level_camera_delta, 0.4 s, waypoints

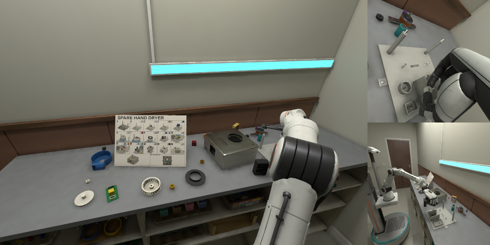R 571 546 681, 16 98 -7, 60 -4 80, 3, tips 24 48 154, 25 83 156, 9 62 97, -14 59 86, -31 57 78. Base. Camera 649, 0 47 88, 100 0 0

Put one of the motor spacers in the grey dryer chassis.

R500500500500500500497t500502499i500498499m500500500r500500500l501500500 B585487501
